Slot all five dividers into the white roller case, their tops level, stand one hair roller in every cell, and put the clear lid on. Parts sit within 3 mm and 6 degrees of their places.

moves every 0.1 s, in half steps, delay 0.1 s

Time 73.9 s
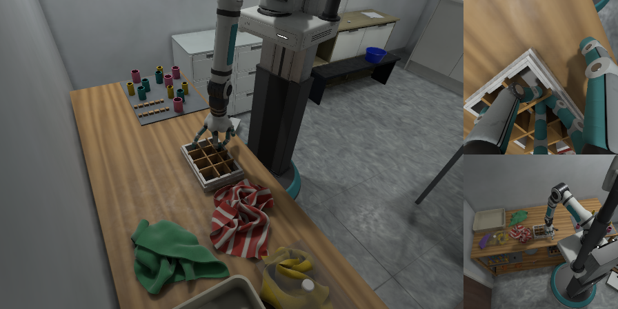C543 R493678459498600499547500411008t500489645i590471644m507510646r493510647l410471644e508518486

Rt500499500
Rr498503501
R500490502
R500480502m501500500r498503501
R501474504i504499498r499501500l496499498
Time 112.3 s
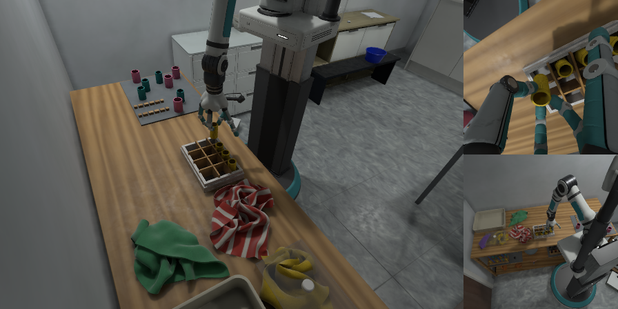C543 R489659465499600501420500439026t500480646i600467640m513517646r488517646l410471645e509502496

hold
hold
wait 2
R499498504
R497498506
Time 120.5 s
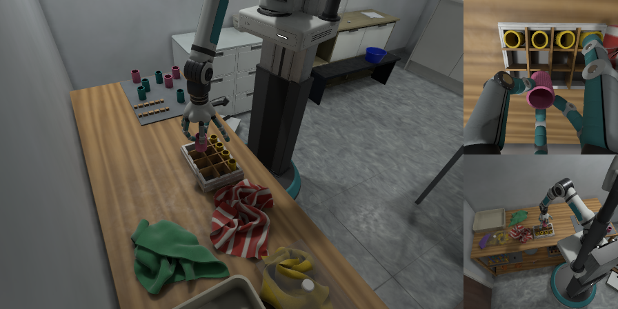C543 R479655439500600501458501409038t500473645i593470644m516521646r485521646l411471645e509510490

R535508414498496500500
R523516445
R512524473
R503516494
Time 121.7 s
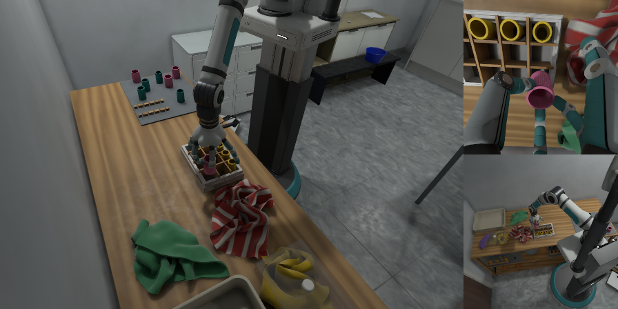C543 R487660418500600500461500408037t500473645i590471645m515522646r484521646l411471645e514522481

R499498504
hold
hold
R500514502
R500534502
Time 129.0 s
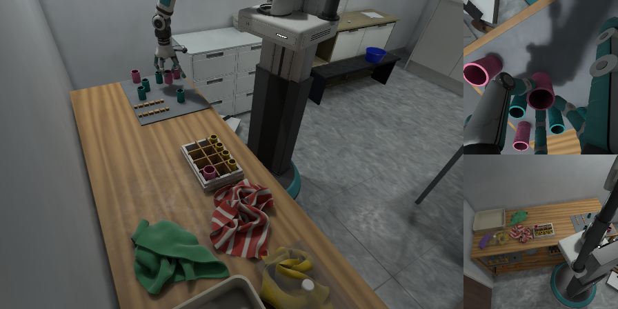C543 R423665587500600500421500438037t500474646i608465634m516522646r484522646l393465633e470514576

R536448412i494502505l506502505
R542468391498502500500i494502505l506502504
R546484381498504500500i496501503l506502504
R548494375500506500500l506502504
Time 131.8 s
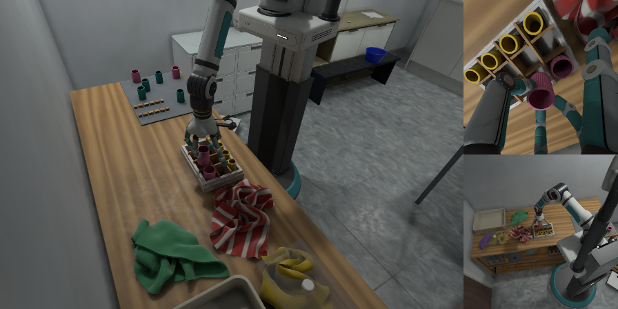C543 R481660430500600501412500452037t500474646i600467640m516522646r484522646l410471645e510517486

hold
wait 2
R499498506
R497496508
hold
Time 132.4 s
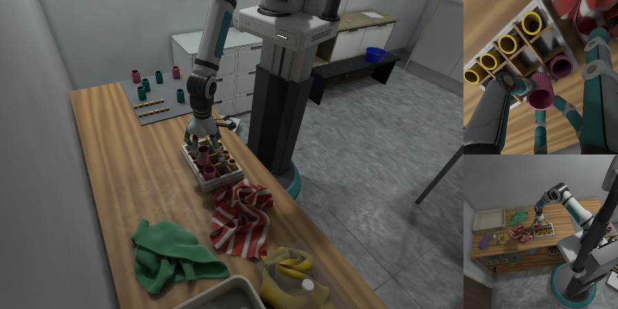C543 R481660430500600500412500453037t500474646i600467640m516522646r484522646l411471645e510517486

hold
hold
R502516500
R504536501
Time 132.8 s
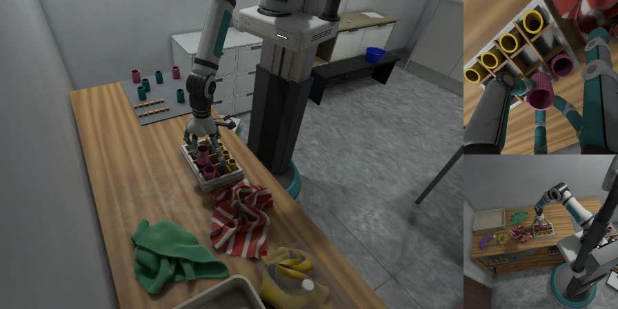C543 R481660430500600500412500453037t500474646i600467640m516522646r484522646l411471645e510518485

R504550502
R500550502
R499542504
R499528504498500500500r507493497
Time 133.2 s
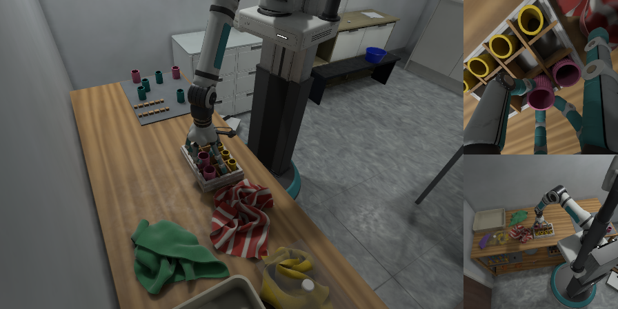C543 R481670430500600500412500453037t500474646i600467640m516522646r484522646l411471645e509524483

R501514504
R500502502
hold
hold
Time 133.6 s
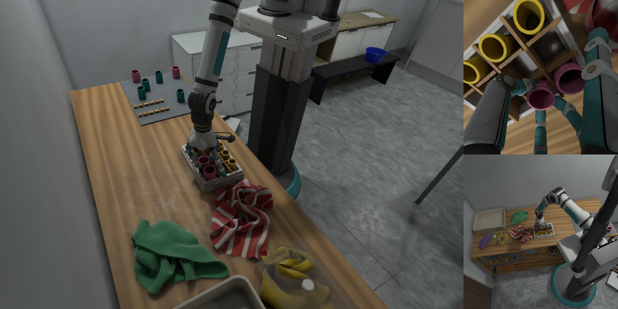C543 R481674430500600500412500453037t500475646i600467640m516522646r484522646l411471645e508527482

R500500502t500509497m495492497r506494497
Rt500503499m498497499r502498499
Rt500499500m500501500r499500500
R502502502r499501500
R502500502m500501500
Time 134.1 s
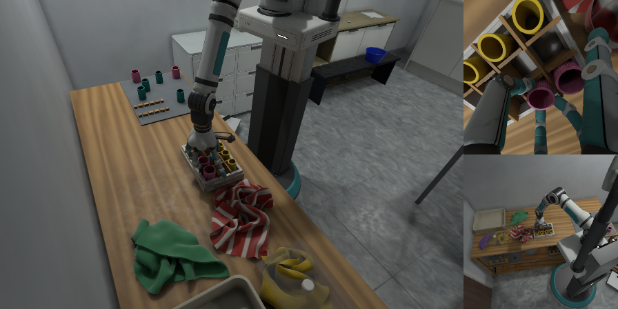C543 R481674430500600500412500453040t500473646i600467640m516523647r483523647l411471645e508527482

Rt500499500r500501500
R499496504t500497500i501500499m502502500r499502500l498499499
R499492504t500492500i505499496m505506500r497505500l491497495
R500476502i509497493m504505500l487496492
R499460506i508497494l487496492
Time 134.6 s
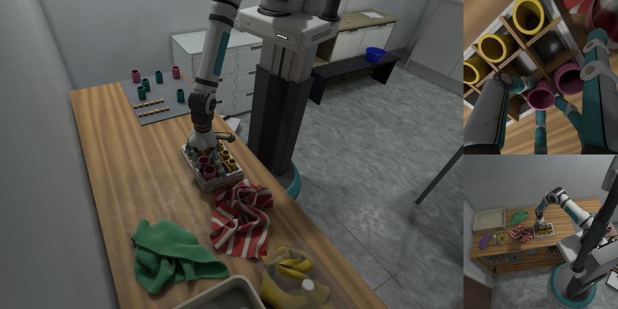C543 R481674430500600500412500453047t500469646i599468641m518526647r481526647l409470644e508527482

R493454523m501501500l486495490
R486460549i507498494l489496493
R478474580i506498494l492497494
R470488607500502498500i504499496
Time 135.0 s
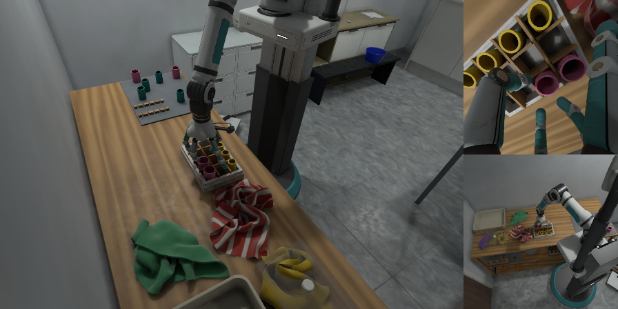C543 R480666435500600499412499453055t500465646i608465634m521529647r479529647l392465633e508519486

R466496625i504499496l498500498
R463498632502504500500i502499498l499500499
R462498636502506500500
R462498634500506500500i503499498
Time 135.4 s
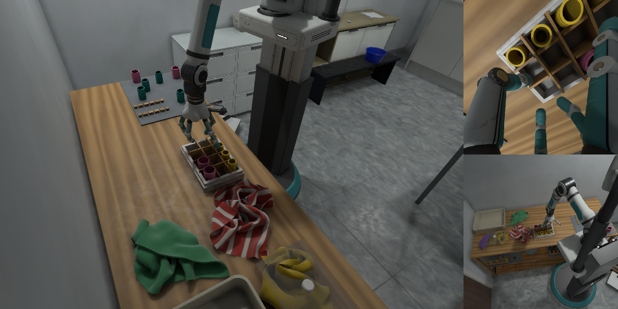C543 R473664460500600499411500455055t500465646i609464633m521529647r479529647l388464630e500510496

R462498634500506500500i504499496
R462500634502506500500
R460498634502506500500
R462498634502506500500
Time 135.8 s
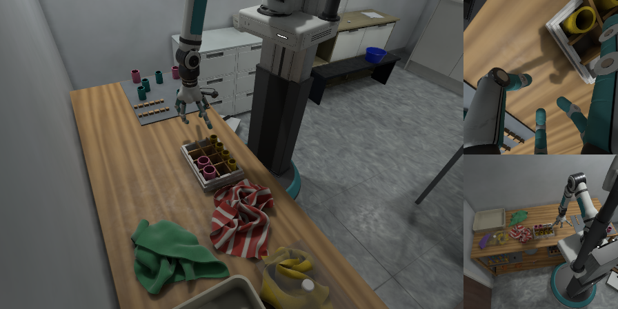C543 R464664488501600499409500459055t500465646i612464630m521529647r479529647l387463629e490505510

R462498634502506502500
R460500634502506502500
R460500634502506500500
R462500634500506500500
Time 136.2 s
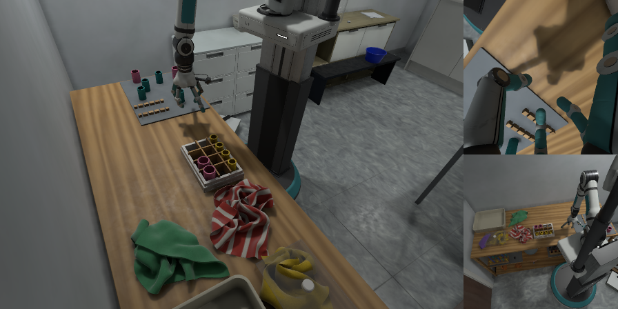C543 R456664517500600499407500463055t500465646i613463629m521529647r479529647l387463629e480503528

R462498634500506500500
R462498634502508500500
R460500634
R460500634502506500500
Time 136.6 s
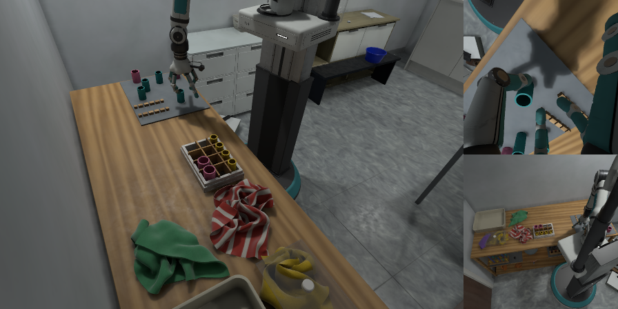C543 R448664546500600499406500467055t500465646i613463629m521529647r479529647l387463629e475503550

R460500634502508500500
R460498634
R462498634502506500500
R462500634502506500500
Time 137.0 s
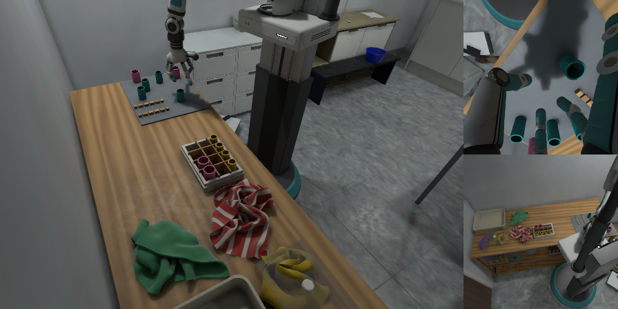C543 R440664574500600499404500471055t500465646i613463629m521529647r479529647l387463629e473506570

R463500632502504500500
R463498626502504500500
R468502611
R477508588
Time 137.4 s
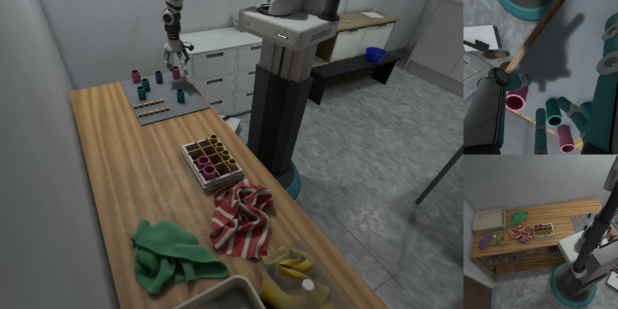C543 R432664603501600499403500475055t500465646i613463629m521529647r479529647l387463629e475511586

R485518555
R492524527
R499518508
hold
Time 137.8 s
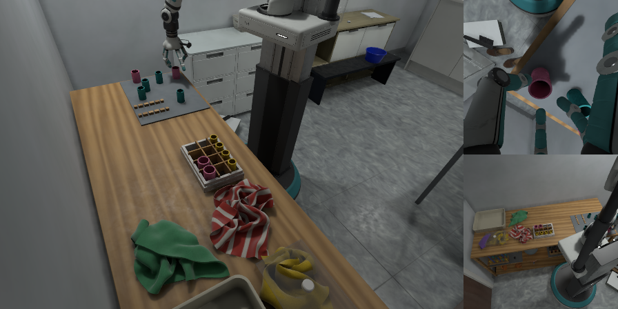C543 R428668616501600499403501475055t500465646i613463629m521529647r479529647l387463629e474518594

hold
hold
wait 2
R502498498
R502498496
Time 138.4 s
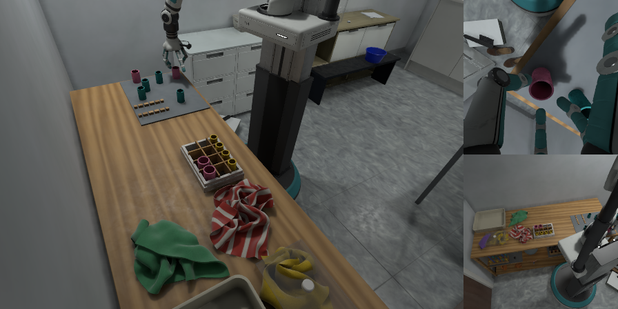C543 R428669617500600500403500475055t500465646i613463629m521529647r479529647l387463629e474519594

hold
hold
hold
R502510498t500502501m498497500r502497500
R504520499t500506501m497496500r503495500
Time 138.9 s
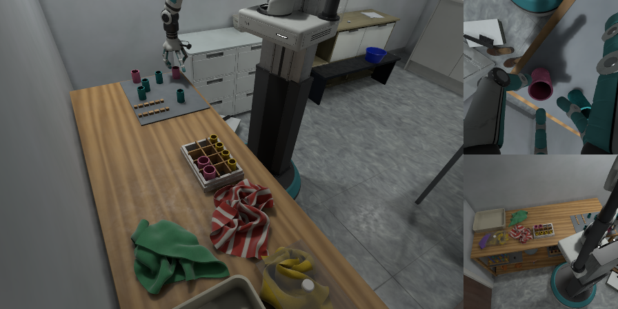C543 R428669616500600500403500475055t500465646i613463629m521529647r479529647l387463629e474519593

R504522499t500506500m497496500
R502518500t500506500m497496500r503495500
R500510500t500505500m497496500r503496500
R500500500t500502499m499499499r501499499
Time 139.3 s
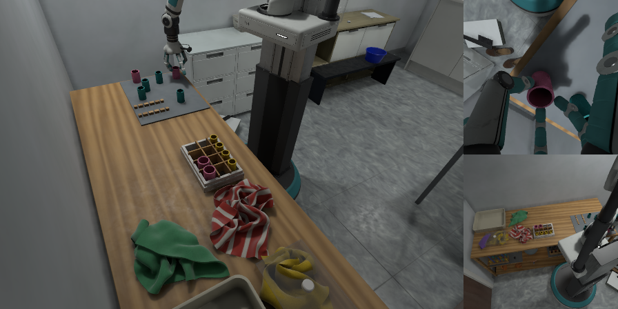C543 R428674616501600500403501475043t500471647i613463629m518525647r482524647l387463629e473522594

R502480498t500506497i498501502m497496498r503496498l503501502
R505458495t500510495i495502505m495493496r505493496l506502505
R507436479t500511495i494502505m494491496r507491495l506502505
R514428455t500511495i494502505m494491496r507490495l506502505
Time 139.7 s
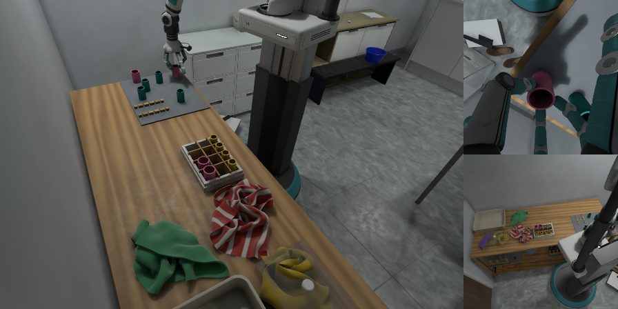C543 R428670616500600500403500475038t500474646i611464631m516523646r484522646l390464631e474519593

R522436424500498500500t500511495i494502505l506502505
R529450397500496500500i494502505l506502504
R534470377500494500500i494502504l506502504
R537486368500492500500i494502504l506502504
